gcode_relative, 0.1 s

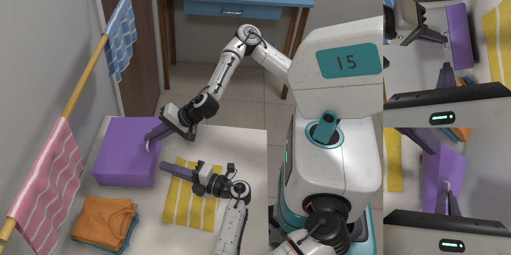R 590 -60 131, 73 6 -68, 68 5 73, 7. L 512 45 133, 96 -27 -10, -10 -1 -99, 0. Base. Camera 291 681 1054, 14 -66 -74, -98 -20 0

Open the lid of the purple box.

T1 G91 G1 X0.0 Y0.0 Z0.0 A0.0 B0.0 C0.0 S6.2
T2 G91 G1 X1.2 Y-3.7 Z-2.9 A0.6 B0.9 C-1.3 S0.0
